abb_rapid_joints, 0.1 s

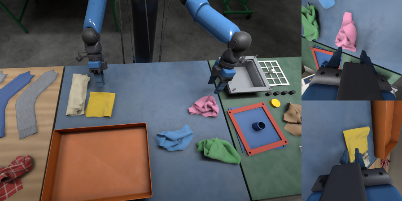R joints 6 -27 101 15 -36 -106, 385 -216 69, 63 8 -77, 77 -2 63, 22. L joints 29 -9 106 9 -80 -112, 411 360 128, 32 0 -95, -94 -13 -31, 59. Torso joints 840. Base. Camera 738 10 704, -39 5 -92, 0 100 6
T_ROB_R: MoveAbsJ [6.5,-26.7,100.8,15.0,-36.2,-106.4], vmax, fine, tool0;
T_ROB_R: g_MoveTo 21.8;
T_ROB_L: MoveAbsJ [29.0,-9.2,105.8,9.0,-80.5,-111.7], vmax, fine, tool0;
T_ROB_L: g_MoveTo 58.8;
Set_torso [840.1];
Set_base [0.0,0.0,0.0];

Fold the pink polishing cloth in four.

T_ROB_R: MoveAbsJ [12.1,-25.7,105.6,23.9,-49.6,-112.4], vmax, fine, tool0;
T_ROB_R: g_MoveTo 26.8;
T_ROB_L: MoveAbsJ [29.2,-8.6,104.9,9.4,-80.3,-103.1], vmax, fine, tool0;
T_ROB_L: g_MoveTo 55.8;
